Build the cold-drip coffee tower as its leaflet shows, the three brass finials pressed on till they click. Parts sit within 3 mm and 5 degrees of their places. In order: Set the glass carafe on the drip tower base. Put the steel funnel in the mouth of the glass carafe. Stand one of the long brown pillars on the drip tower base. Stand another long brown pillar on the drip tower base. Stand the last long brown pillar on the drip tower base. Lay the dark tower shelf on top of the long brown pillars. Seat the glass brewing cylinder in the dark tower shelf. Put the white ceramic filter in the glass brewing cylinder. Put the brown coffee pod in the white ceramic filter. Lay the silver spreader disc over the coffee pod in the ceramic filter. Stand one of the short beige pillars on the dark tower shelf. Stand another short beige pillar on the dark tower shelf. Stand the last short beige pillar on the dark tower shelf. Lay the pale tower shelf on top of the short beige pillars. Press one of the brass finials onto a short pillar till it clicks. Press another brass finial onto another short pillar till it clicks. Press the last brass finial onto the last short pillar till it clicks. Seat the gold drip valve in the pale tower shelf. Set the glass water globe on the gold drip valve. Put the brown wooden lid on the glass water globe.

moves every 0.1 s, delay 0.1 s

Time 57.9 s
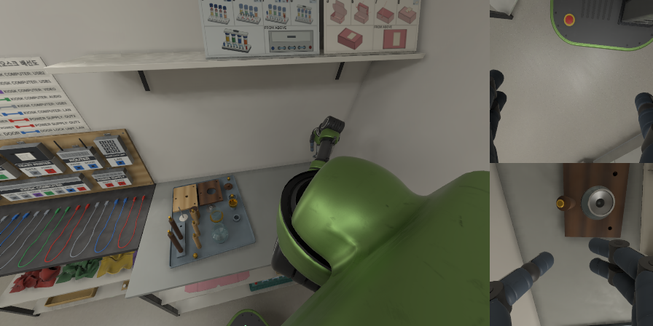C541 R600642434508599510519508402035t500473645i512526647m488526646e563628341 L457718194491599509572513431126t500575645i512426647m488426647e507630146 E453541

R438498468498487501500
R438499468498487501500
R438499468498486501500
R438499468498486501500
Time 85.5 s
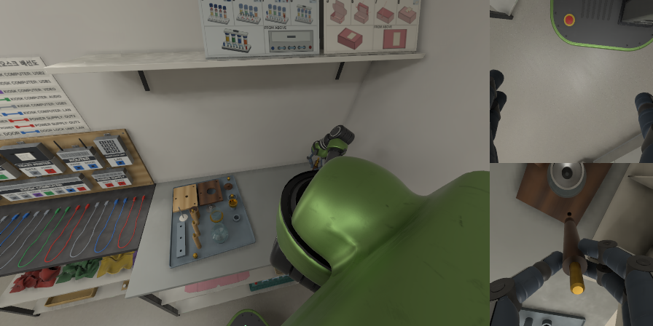C541 R601656414502600496561496421012t500486644i512515646m488513645e568632334 L457718194491599509572513431126t500575645i512426647m488426647e507630146 E453541

R500517499
hold
hold
hold
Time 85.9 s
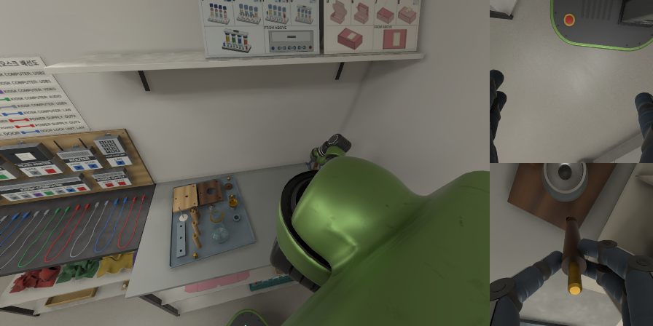C541 R602662414502600496561496421012t500485645i512515646m488513645e568633333 L457718195491599509572513431126t500575645i512426647m488426647e507630146 E453541

hold
hold
hold
R498498499
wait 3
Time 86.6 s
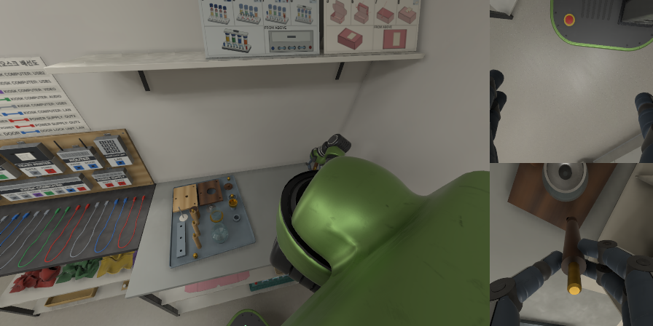C541 R602662414503600497561496421012t500485645i512515646m488513645e568633333 L457718195491599509572513431126t500575645i512426647m488426647e507630146 E453541

hold
R499501499502500501500
R499502498504500502500
R499503498
R499503498
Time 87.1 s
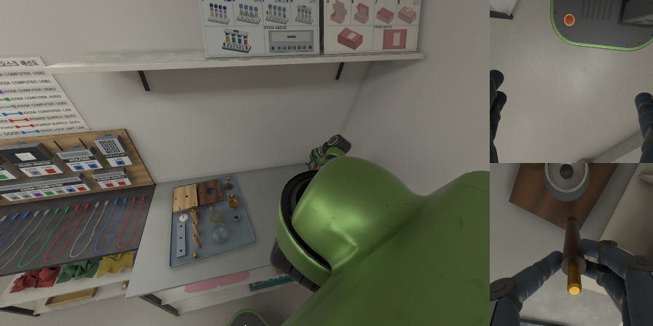C541 R601663414501600499561499421012t500485645i512515646m488513645e568635331 L457718195491599509572513431126t500575645i512426647m488426647e507630146 E453541

R499503499
R499504500
R499503500
R499503499
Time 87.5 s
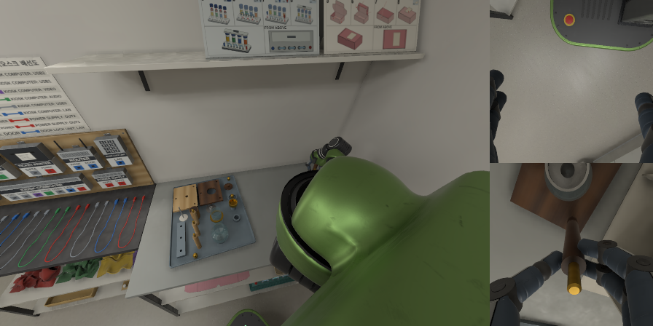C541 R601664414501600500561500421012t500485645i512515646m488513645e567635331 L457718195491599509572513431126t500575645i512426647m488426647e507630146 E453541

R500504499
R500505499
R500505499
R499504499
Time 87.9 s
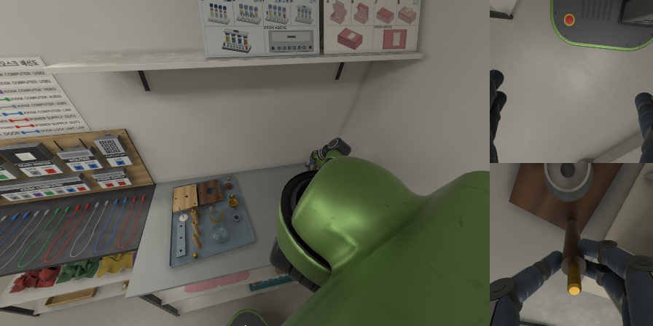C541 R602666414501600500561500421012t500485645i512515646m488513645e567636331 L457718195491599509572513431126t500575645i512426647m488426647e507630146 E453541

R499503499
hold
hold
hold
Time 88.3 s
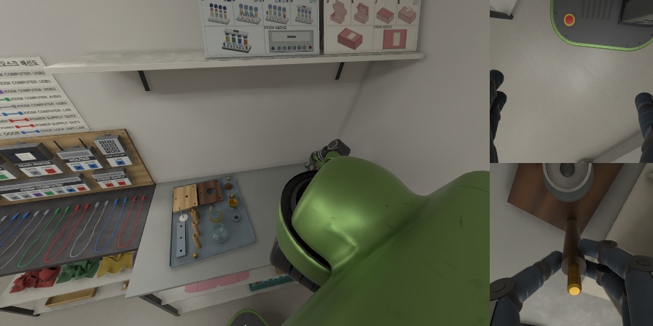C541 R601667414501600500561500421012t500485645i512515646m488513645e567636330 L457718194491599509572513431126t500575645i512426647m488426647e507630146 E453541

hold
hold
R500501500
hold
hold
R499501499
hold
hold
R500499500
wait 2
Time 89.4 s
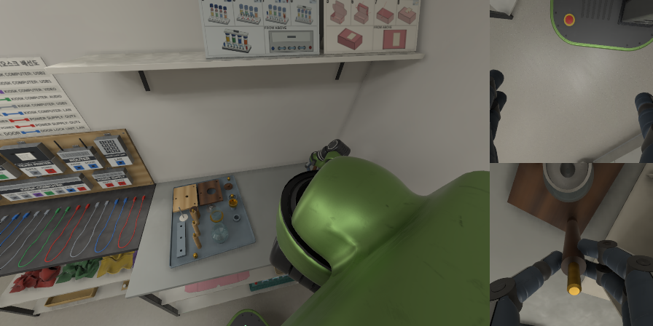C541 R602667415501600500561500421011t500485645i512515646m488513645e567636331 L457718195491599509572513431126t500575645i512426647m488426647e507630146 E453541

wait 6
Rt500505498i500494498m500496498
Rt500501500i500499500m500499500
Rt500498500i500502500m500502500
Rt500497500i500503500m500503500
Rt500496500i500504500m500504500
Rt500492500i500508500m500509501
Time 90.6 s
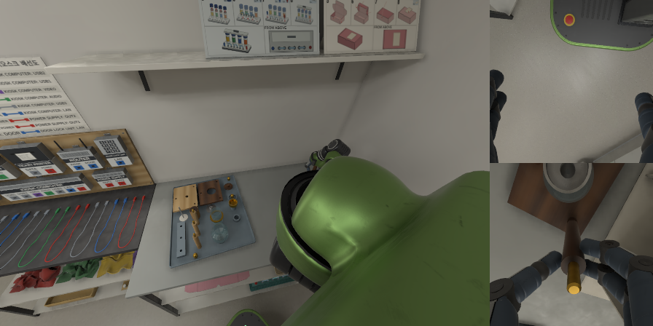C541 R602667414501600500561500421018t500482645i512518646m488515645e567636331 L457718195491599509572513431126t500575645i512426647m488426647e507630146 E453541

Ri500507500
Rm500507501
Rt500497500
hold
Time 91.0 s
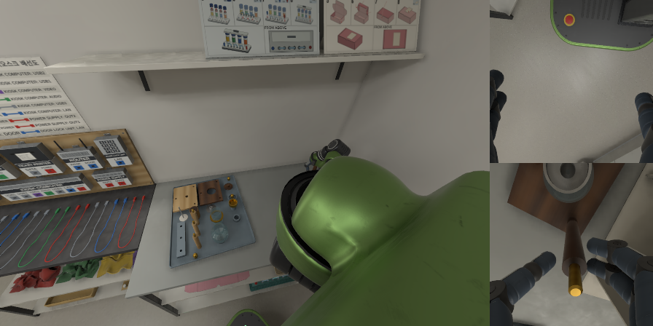C541 R602667414501600500561500421032t500475645i512524646m488523646e567636331 L457718195491599509572513431126t500575645i512426647m488426647e507630146 E453541

R499494499
R499486499
R499473499m500501500
R499461499
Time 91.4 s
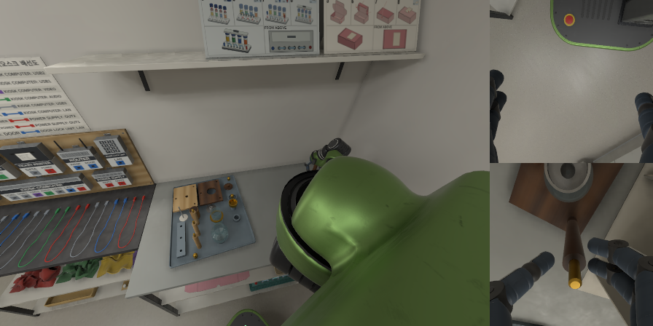C541 R602663414501600500561500421033t500474645i512525646m488524646e568635331 L457718195491599509572513431126t500575645i512426647m488426647e507630146 E453541

R497455499
R492456499500499500500
R484465500501496500500t500493500i500507500m500507500
R473478500501494499500
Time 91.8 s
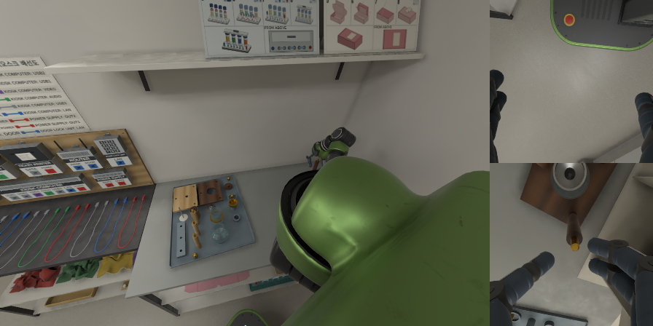C541 R599649414501600501562500422035t500473645i512525646m488526646e569631335 L457718195491599509572513431126t500575645i512426647m488426647e507630146 E453541

R463492500501491499500
R454504501500489499500t500498500
R448511501501488499500
R442514501501486499500
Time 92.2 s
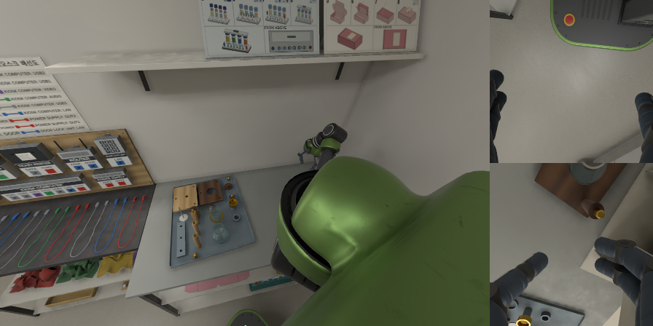C541 R585648415502600502571500430047t500468645i512531646m488531646e562635335 L457718195491599509572513431126t500575645i512426647m488426647e507630146 E453541

R439516501502486499500
R438516501501485499500
R438517501502485499500
R437516501502485499500
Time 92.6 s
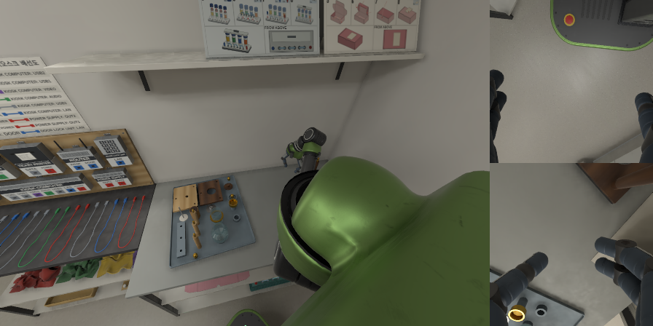C541 R564654416504600504583499444047t500468645i512531646m488531646e552640332 L457718195491599509572513431126t500575645i512426647m488426647e507630146 E453541

R437517501502485500500
R437516502502485500500
R438517501501485500500
R438516501502485500500
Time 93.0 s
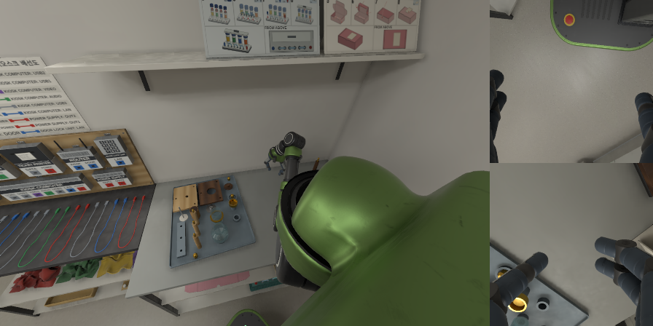C541 R542660417503600507592500460047t500468645i512531646m488531646e542644330 L457718195491599509572513431126t500575645i512426647m488426647e507630146 E453541

R438516501502485500500
R438516501502485500500
R438516501502485500500
R438516501503485500500
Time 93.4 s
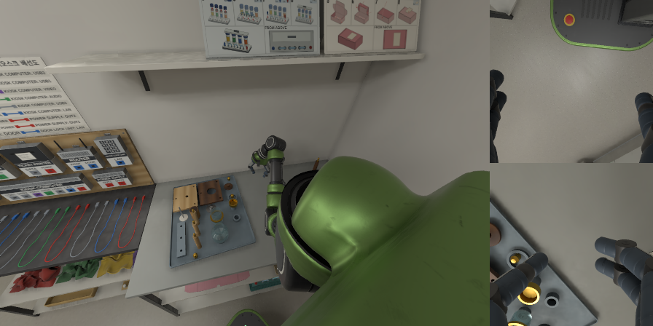C541 R520666418503599510597500477047t500468645i512531646m488531646e533645330 L457718195491599509572513431126t500575645i512426647m488426647e507630146 E453541

R438516501503485500500
R438516501503485500500
R438516501502485500500
R438516501502485500500
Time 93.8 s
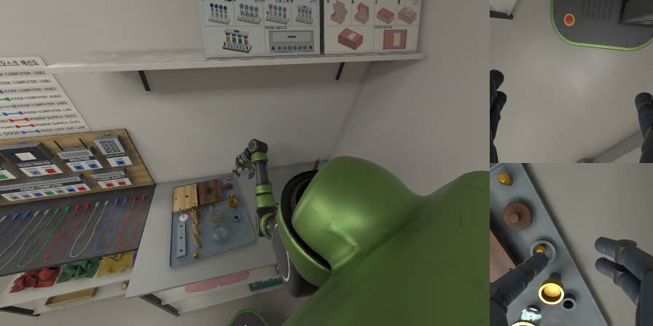C541 R498673419501599513600499496047t500468645i512531646m488531646e525645330 L457718195491599509572513431126t500575645i512426647m488426647e507630146 E453541

R438515501502485501500
R438516500502485501500
R441516500503486501500
R445518500502487501500
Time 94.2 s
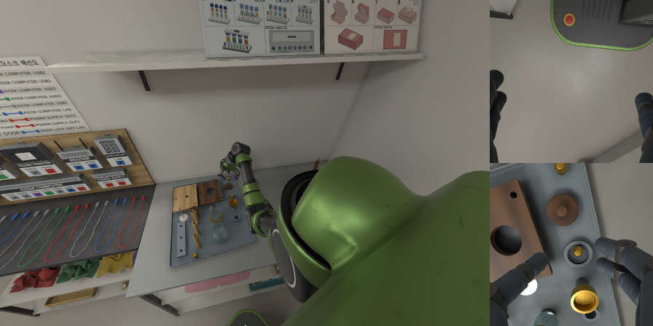C541 R476679420498599515599500514047t500468645i512531646m488531646e517641333 L457718195491599509572512431126t500575645i512426647m488426647e507630146 E453541

R455524500502488501500
R467532500502490501500
R480535500502493501500
R490531499
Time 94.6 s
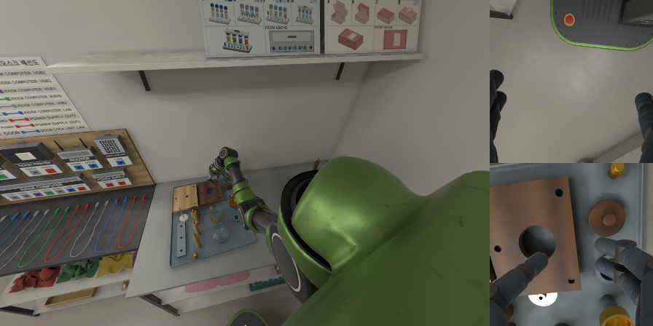C541 R463689421496599516596500526047t500468645i512531646m488531646e511638335 L457718195491599509572512431126t500575645i512426647m488426647e507630146 E453541

R497521499
R500511499
hold
hold
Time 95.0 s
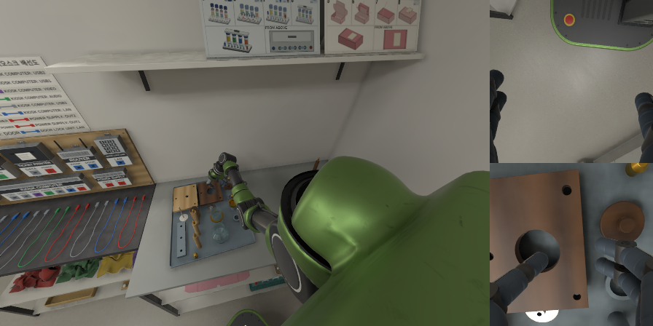C541 R462695421495598517596500527047t500468645i512531646m488531646e511638335 L457718194491599509572513431126t500575645i512426647m488426647e507630146 E453541

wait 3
R501498498
R501497498
hold
hold
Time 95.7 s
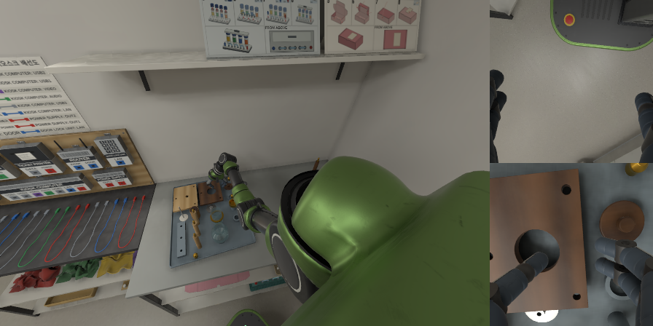C541 R462695420495598517596500527047t500468645i512531646m488531646e511638335 L457718195491599509572512431126t500575645i512426647m488426647e507630146 E453541

hold
R500506499
R500514499
R500521499
R500521499
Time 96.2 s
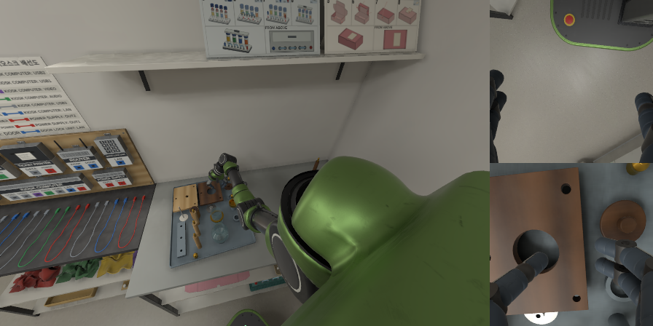C541 R462698421495598517596500527047t500468645i512531646m488531646e511638335 L457718195491599509572512431126t500575645i512426647m488426647e507630146 E453541

R500519499
R501514499
R501508499
R501503499500500500500
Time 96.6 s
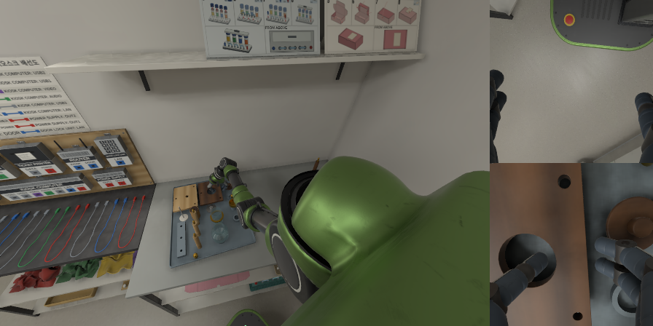C541 R462704420495598517596500527047t500468645i512531646m488531646e511637335 L457718195491599509572512431126t500575645i512426647m488426647e507630146 E453541

hold
Rt500504500i500496500m500496500
Rt500512500i500488500m500488500
hold
